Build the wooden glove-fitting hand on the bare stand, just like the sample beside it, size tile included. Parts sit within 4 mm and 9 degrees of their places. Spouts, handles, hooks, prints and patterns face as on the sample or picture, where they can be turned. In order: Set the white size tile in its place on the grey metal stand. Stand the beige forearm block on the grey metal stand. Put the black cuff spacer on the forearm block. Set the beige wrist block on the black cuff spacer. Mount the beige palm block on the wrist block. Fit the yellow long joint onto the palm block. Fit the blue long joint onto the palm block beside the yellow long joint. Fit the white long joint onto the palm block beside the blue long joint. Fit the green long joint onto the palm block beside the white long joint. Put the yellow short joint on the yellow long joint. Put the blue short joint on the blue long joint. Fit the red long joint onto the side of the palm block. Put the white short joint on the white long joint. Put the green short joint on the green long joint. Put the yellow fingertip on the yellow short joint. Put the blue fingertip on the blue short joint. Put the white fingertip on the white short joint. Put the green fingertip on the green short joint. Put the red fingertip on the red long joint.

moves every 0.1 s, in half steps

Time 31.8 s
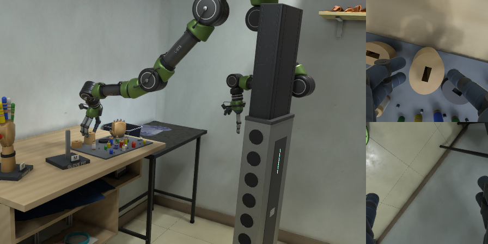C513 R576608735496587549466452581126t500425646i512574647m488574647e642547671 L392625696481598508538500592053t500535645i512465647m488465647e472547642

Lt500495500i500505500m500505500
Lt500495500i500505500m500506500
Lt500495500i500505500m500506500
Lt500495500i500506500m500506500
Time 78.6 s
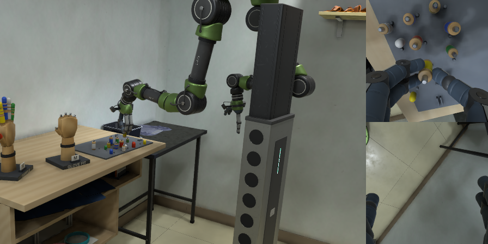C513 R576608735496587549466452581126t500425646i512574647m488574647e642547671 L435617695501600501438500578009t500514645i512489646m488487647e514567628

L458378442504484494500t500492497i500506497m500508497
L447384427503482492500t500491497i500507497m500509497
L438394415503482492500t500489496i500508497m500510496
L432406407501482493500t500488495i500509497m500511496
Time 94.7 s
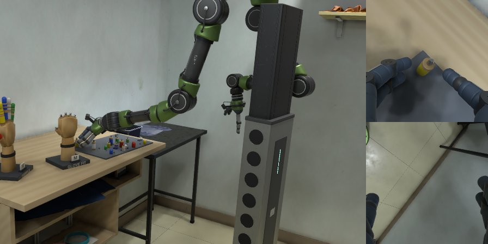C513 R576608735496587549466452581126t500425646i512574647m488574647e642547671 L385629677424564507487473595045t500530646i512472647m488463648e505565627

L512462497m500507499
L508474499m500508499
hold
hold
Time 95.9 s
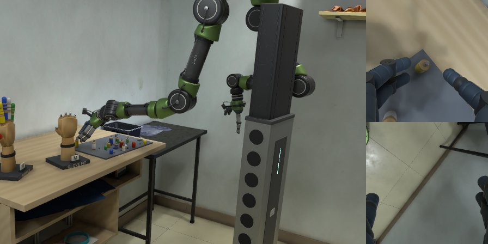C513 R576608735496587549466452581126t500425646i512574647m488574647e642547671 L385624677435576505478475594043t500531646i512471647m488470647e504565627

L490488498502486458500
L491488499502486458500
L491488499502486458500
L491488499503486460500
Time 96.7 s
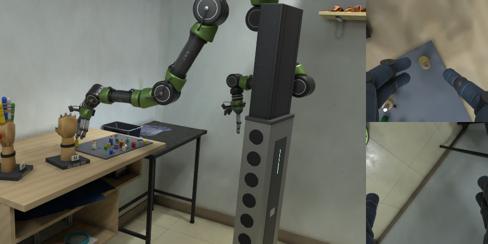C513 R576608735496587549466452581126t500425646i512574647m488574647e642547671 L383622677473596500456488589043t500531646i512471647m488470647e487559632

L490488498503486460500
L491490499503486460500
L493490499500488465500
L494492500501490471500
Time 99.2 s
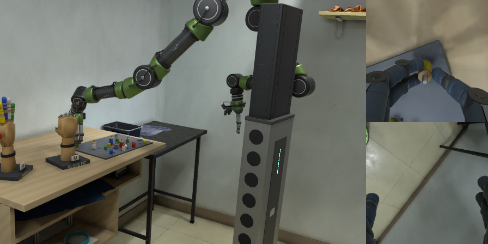C513 R576608735496587549466452581126t500425646i512574647m488574647e642547671 L380630677500600500446500584010t500514645i512488647m488486647e467544637

L502466499t500486494i500511496m500511496
L502440488
L501416476501500497500t500488495i500510496m500512495
L501396456503500497500
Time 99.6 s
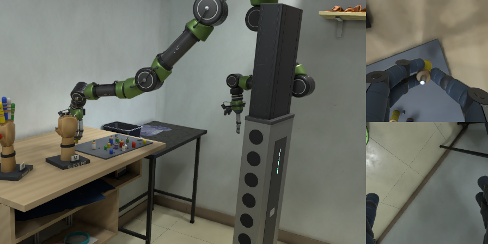C513 R576608735496587549466452581126t500425646i512574647m488574647e642547671 L380624676500600500447500585007t500512644i512488646m488487647e470547636

L500386437504502494500
L499384420506502493500
L496386408505504491500
L495392400507504491500
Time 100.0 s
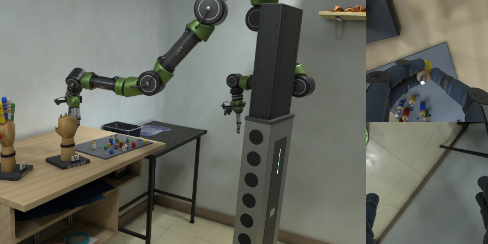C513 R576608735496587549466452581126t500425646i512574647m488574647e642547671 L379607666503600503447499585007t500512644i512489646m488487646e472550630

L495396396507504491500
L496398393507502491500
L497400390505502491500
L496402389505502491500
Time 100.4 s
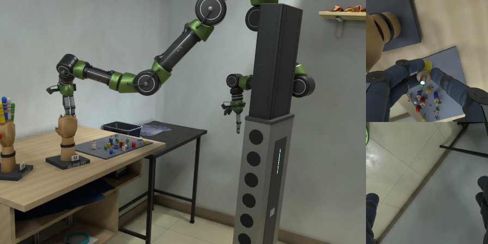C513 R576608735496587549466452581126t500425646i512574647m488574647e642547671 L378593652507600506448498586007t500512644i512489646m488487646e468548623

L497406386505502491500
L497408384505504491500
L497414384505504491500
L500430392
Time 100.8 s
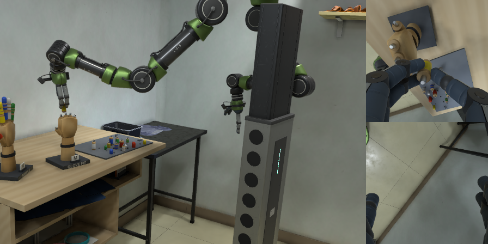C513 R576608735496587549466452581126t500425646i512574647m488574647e642547671 L377579635511599509450498586007t500512644i512489646m488487646e463544616

L502454406504502494500
L507484434
L508510462
L506516484
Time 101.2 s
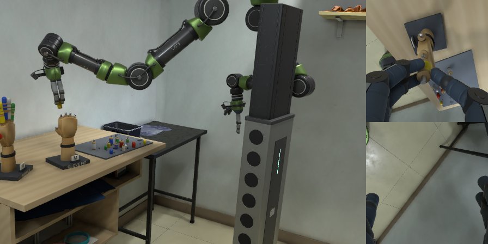C513 R576608735496587549466452581126t500425646i512574647m488574647e642547671 L377573620514598511451498587007t500512644i512489646m488487646e461541610

hold
L504504498
hold
hold
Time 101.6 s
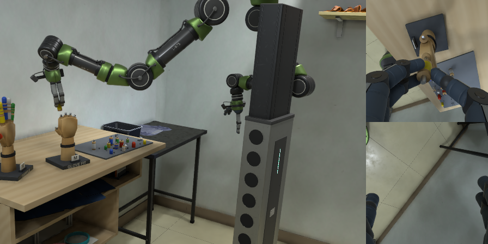C513 R576608735496587549466452581126t500425646i512574647m488574647e642547671 L378575620515598511451498587007t500512644i512489646m488487646e461541609

Lt500489496
hold
hold
hold
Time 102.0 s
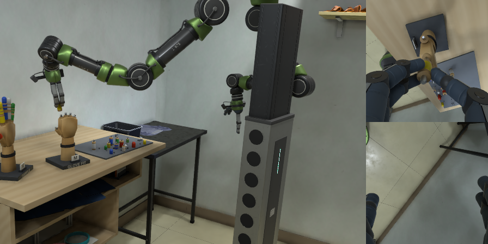C513 R576608735496587549466452581126t500425646i512574647m488574647e642547671 L378575620515598511451498587007t500512645i512489646m488487646e461541609

L505496502
hold
hold
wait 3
L503506501497500499500
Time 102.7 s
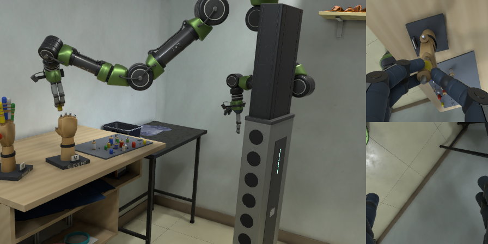C513 R576608735496587549466452581126t500425646i512574647m488574647e642547671 L378575620515598511451498587007t500512645i512489646m488487646e461542609

L503514503
L504520505
L506520504499500498500
L505516502
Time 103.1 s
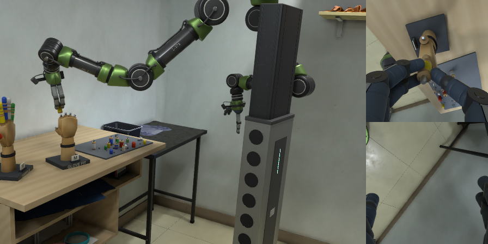C513 R576608735496587549466452581126t500425646i512574647m488574647e642547671 L378577620515598510451499587007t500512645i512489646m488487646e462542610

L507512501
L505510502
L505510502
L505508502
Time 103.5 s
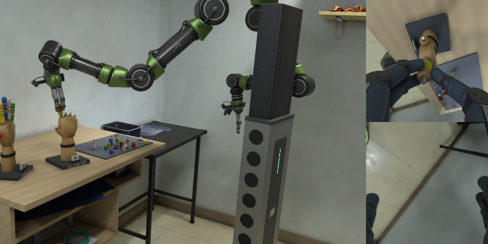C513 R576608735496587549466452581126t500425646i512574647m488574647e642547671 L378579620516598510451499587007t500512645i512489646m488487646e462542610

hold
hold
hold
L504504500
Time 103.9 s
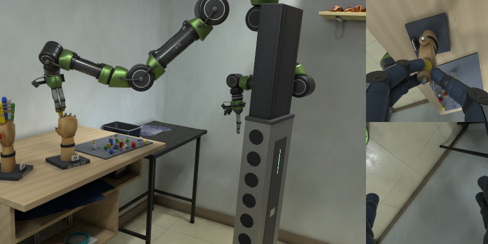C513 R576608735496587549466452581126t500425646i512574647m488574647e642547671 L378580620516598510451499587007t500512645i512489646m488487646e462542610

L504510500
L507518501
L508524503
hold
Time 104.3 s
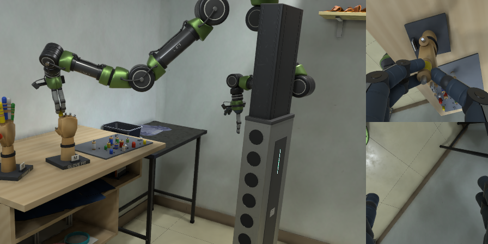C513 R576608735496587549466452581126t500425646i512574647m488574647e642547671 L378581621516598510450499587007t500512645i512489646m488487646e463543610

hold
L505514502500500500500
hold
L504512500
hold
Lt500492497i500508497m500509497
L504510500t500497499i500503499m500503499
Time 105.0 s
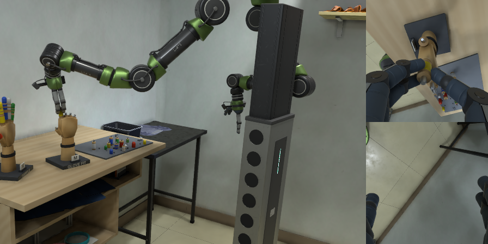C513 R576608735496587549466452581126t500425646i512574647m488574647e642547671 L379582621515598510450499587007t500512644i512489646m488487646e463543610

L504506500t500501500i500499500m500499500
L503502501t500502500i500498500m500498500
L503496501t500503500i500496500m500497500
L500478500t500504500i500495500m500496500
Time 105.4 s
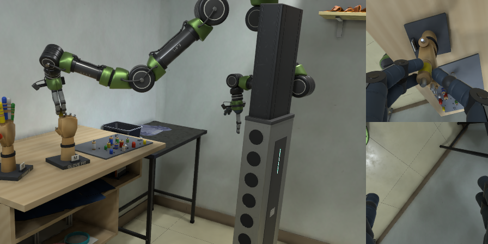C513 R576608735496587549466452581126t500425646i512574647m488574647e642547671 L379582621516598510450499587013t500515645i512486646m488484646e463543610

L499460498t500513500i500486500m500487500
L499432498501502502500t500514500i500485500m500486500
L503412503499504503500m500490500
L513412525499508503500t500506500
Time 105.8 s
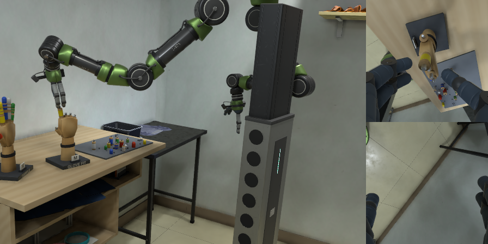C513 R576608735496587549466452581126t500425646i512574647m488574647e642547671 L378573621515598510451499587040t500529645i512472646m488471646e461542610

L526428552499512503500
L544462583498518505500
L560496607498522505500
L568528619499524507500
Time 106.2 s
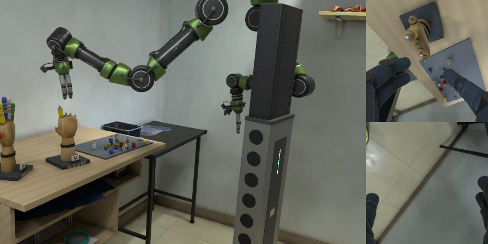C513 R576608735496587549466452581126t500425646i512574647m488574647e642547671 L384567633513599507460499591043t500531645i512470646m488471646e463544615

L571548622499524507500
L570562620499524507500
L569568618499524507500
L568574615499524507500
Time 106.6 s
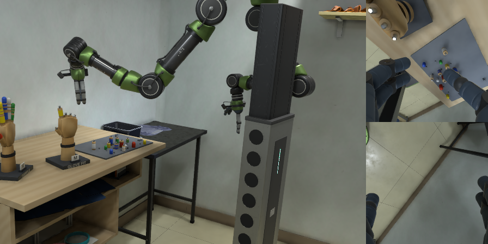C513 R576608735496587549466452581126t500425646i512574647m488574647e642547671 L394577651510599505472498596043t500531645i512470646m488470646e473551623

L567578613497524508500
L567582613498524510500
L567582613499526509500
L566584611499526509500
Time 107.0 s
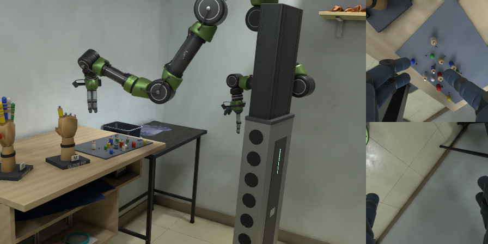C513 R576608735496587549466452581126t500425646i512574647m488574647e642547671 L404589668506600502485499599043t500531645i512470646m488470646e483557629

L565586607499526507500
L564590605499524507500
L561594602499524507500
L558598595499520507500
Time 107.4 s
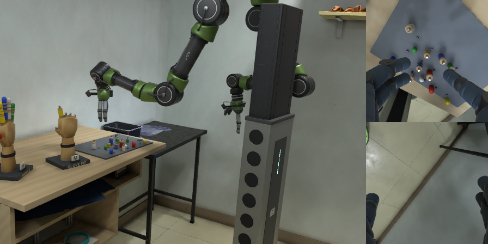C513 R576608735496587549466452581126t500425646i512574647m488574647e642547671 L413603684503600500498500600043t500531645i512470646m488470646e490560633

L550598583499518507500
L539590562
L527574538
L514548518
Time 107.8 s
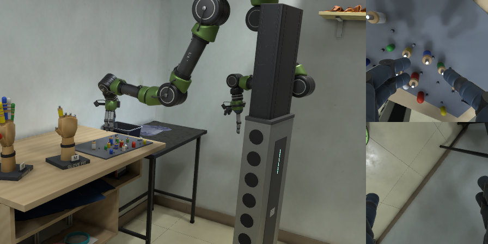C513 R576608735496587549466452581126t500425646i512574647m488574647e642547671 L419617694500600499504501600043t500531645i512470646m488470646e494561636

hold
hold
hold
hold
hold
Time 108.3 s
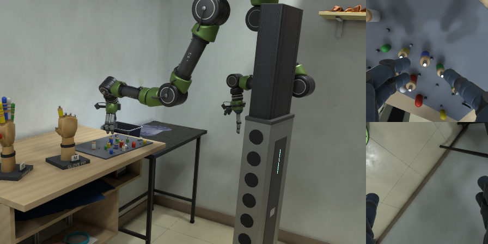C513 R576608735496587549466452581126t500425646i512574647m488574647e642547671 L419619695500600500504500600043t500531645i512470646m488470646e494561636

L502498499
hold
L501498497
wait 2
L501510497t500496500i500504500m500505500
L502522499500502500500
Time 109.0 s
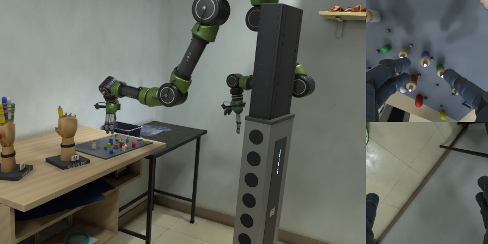C513 R576608735496587549466452581126t500425646i512574647m488574647e642547671 L419619694500600500504500600042t500530645i512471646m488471646e494561636

L502536499i500504500
L502544499t500496500i500504500m500504500
L502544499i500504500m500504500
L501540497t500496500i500504500m500504500
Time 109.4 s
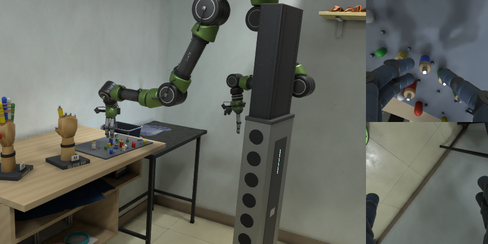C513 R576608735496587549466452581126t500425646i512574647m488574647e642547671 L419625694500600500505500600031t500525645i512476646m488477646e493560636

L501530497t500497501i500504501m500504501
L501520497t500497501i500504501m500504501
Lt500496500i500504500m500505500
Lt500495500i500506500m500506500
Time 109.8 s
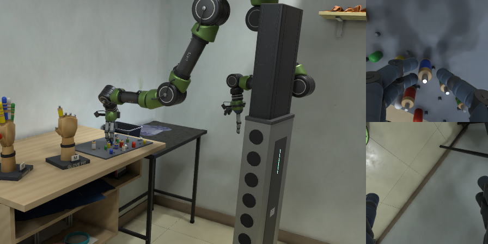C513 R576608735496587549466452581126t500425646i512574647m488574647e642547671 L419629694500600500505500600024t500522646i512480647m488481647e493560636

Lt500495500i500506500m500506500
Lt500495500i500505500m500506500
Lt500495500i500506500m500506500
L502496499t500495500i500506500m500506500
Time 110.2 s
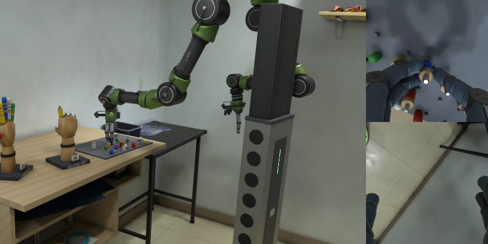C513 R576608735496587549466452581126t500425646i512574647m488574647e642547671 L419630694500600500505500600012t500516646i512486647m488487647e493560636

L502482499t500501500i500506500m500501499
L503464497500498500500t500496498i500503498m500505498
L496438486500494500500t500490495i500506496m500508496
L488414472500486500500t500487495m500509497
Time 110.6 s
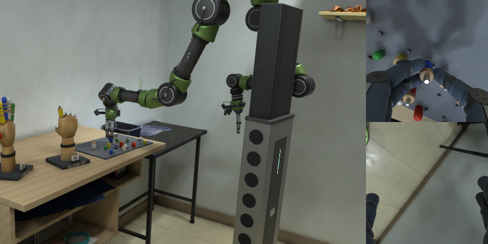C513 R576608735496587549466452581126t500425646i512574647m488574647e642547671 L419627694500600500504500600010t500516646i512489647m488489647e494561636

L477402451500474500500t500489496
L468396435499462498500i500507498m500509497
L463402422499454498500i500508497m500510496
L458406416498450496500t500489496i500510496m500511495
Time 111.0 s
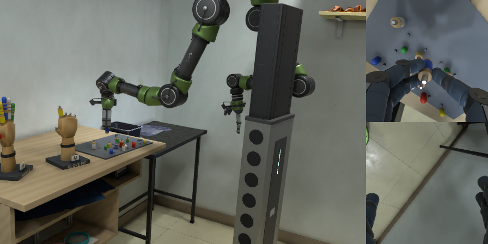C513 R576608735496587549466452581126t500425646i512574647m488574647e642547671 L415612687500600500491500600008t500513645i512488647m488489647e495562633

L456412412498448496500t500488495m500512495
L455414408498448496500t500487495i500511496m500512495
L454418407497446497500i500510496
L454420407497446499500
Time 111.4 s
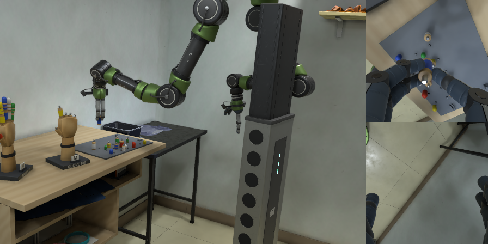C513 R576608735496587549466452581126t500425646i512574647m488574647e642547671 L407598672503600500461501592007t500513645i512489646m488489647e492561630

L453422405497446499500
L452424403497448499500
L452426403498448496500
L452428401498448496500
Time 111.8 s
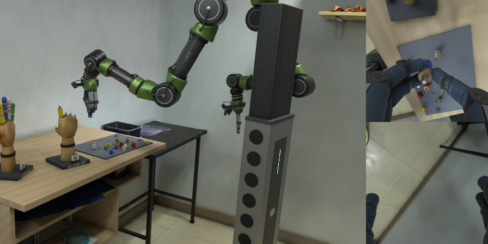C513 R576608735496587549466452581126t500425646i512574647m488574647e642547671 L400586658504600500437502578007t500513645i512489646m488489647e488560627

L452428401498448496500
L451430399497448499500
L450432397497448499500
L450438397497448499500
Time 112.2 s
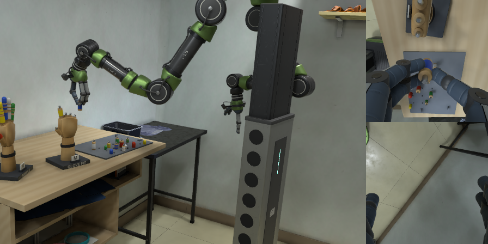C513 R576608735496587549466452581126t500425646i512574647m488574647e642547671 L391576643505600500418504557007t500513645i512489646m488489647e480556623

L450450397497454499500
L452464403497464499500
L464490424499476498500
L479512450
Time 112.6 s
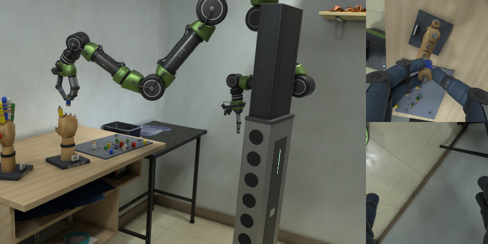C513 R576608735496587549466452581126t500425646i512574647m488574647e642547671 L384570628506600501408505539007t500513645i512489646m488489647e473552619

L492518475
hold
hold
L504500500498500501500
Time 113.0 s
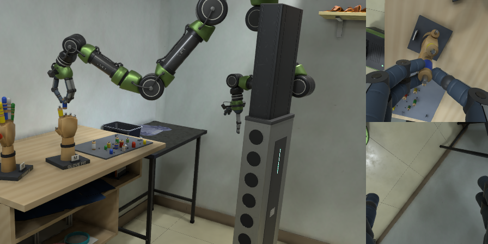C513 R576608735496587549466452581126t500425646i512574647m488574647e642547671 L382572625507600501407506536007t500513645i512489646m488489647e473552618

hold
hold
L504506500500500500500
L504514500501500497500
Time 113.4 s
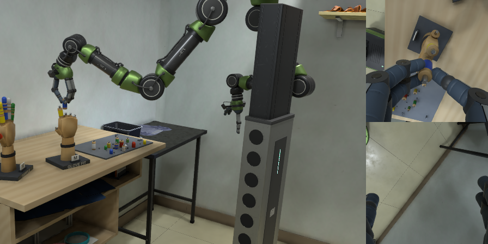C513 R576608735496587549466452581126t500425646i512574647m488574647e642547671 L382572625507600501407506536007t500513645i512489646m488489647e473552618

L506520500
L504518500
L504516500
L503512501
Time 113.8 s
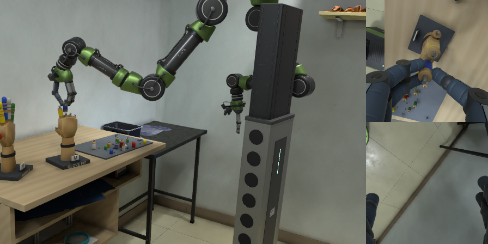C513 R576608735496587549466452581126t500425646i512574647m488574647e642547671 L383576625508600501407507536007t500513645i512489646m488489647e474552618

L504512500
L504510500
L504508500
hold
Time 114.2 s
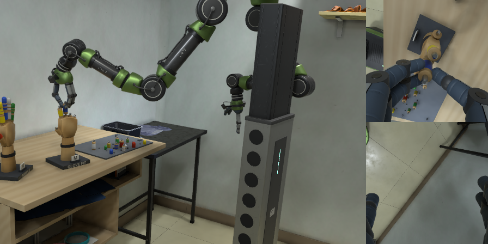C513 R576608735496587549466452581126t500425646i512574647m488574647e642547671 L383577625508600501407507536007t500513645i512489646m488489647e475553618

hold
hold
L502504499
L502508499
L504516500
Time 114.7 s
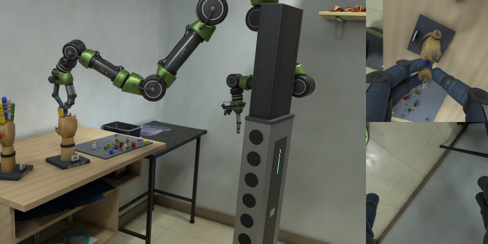C513 R576608735496587549466452581126t500425646i512574647m488574647e642547671 L383578625508600501407507536007t500513645i512489646m488489647e475553618

L504522500
L504520500
Lt500488495m500513494
L504514498
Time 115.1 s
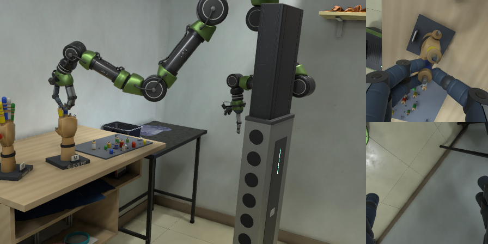C513 R576608735496587549466452581126t500425646i512574647m488574647e642547671 L383579625507600501407506536006t500513645i512489646m488490647e475553618

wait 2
L504510498t500494498i500505498m500506498
L504506498t500501500i500500501m500501500
L502504499t500502500i500499500m500499500
L502498499t500502500i500497500m500497500
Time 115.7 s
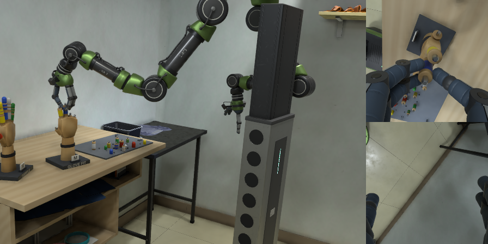C513 R576608735496587549466452581126t500425646i512574647m488574647e642547671 L383580625508600501407507536010t500515645i512488646m488488647e476553618

L500482500t500503500i500496500m500496500
L503466501t500508500i500490500m500490500
L507452510t500515501i500483500m500482500
L513452525501504502500t500512501i500487500m500486500
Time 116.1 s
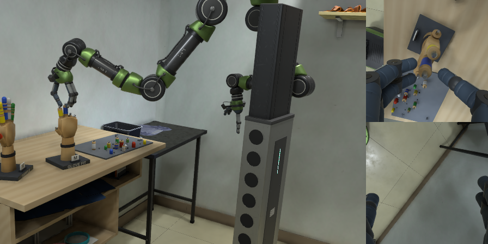C513 R576608735496587549466452581126t500425646i512574647m488574647e642547671 L383576625508600501407507536034t500526645i512476646m488475647e474553618

L524476553501508502500m500492500
L533506577500514504500
L543544597500518504500
L546566604500520504500
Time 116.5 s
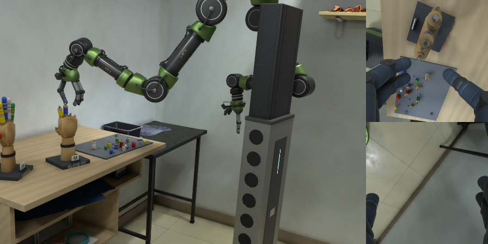C513 R576608735496587549466452581126t500425646i512574647m488574647e642547671 L387577637506600501410505543042t500530646i512471646m488471647e477554622

L547582606500522504500
L547590606500522504500
L546596604500522506500
L546600600502522506500
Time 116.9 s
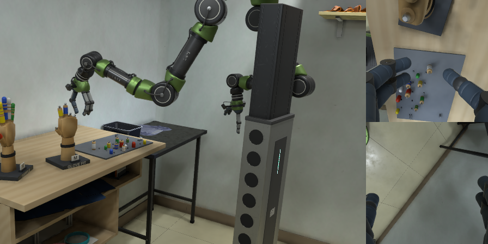C513 R576608735496587549466452581126t500425646i512574647m488574647e642547671 L394591653504600499415503553042t500530646i512471646m488471647e486559626

L543604597502524506500
L543608591502524506500
L537612582500522506500
L532610571500518504500
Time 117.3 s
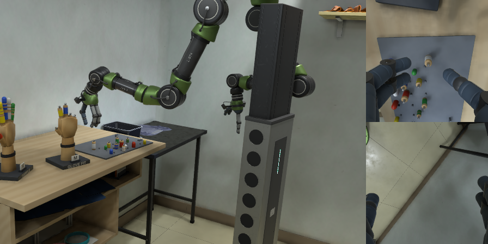C513 R576608735496587549466452581126t500425646i512574647m488574647e642547671 L399605665501600500421501562042t500530646i512471646m488471647e493562629

L525596550502512504500
L517576530501508502500
L510548513
hold
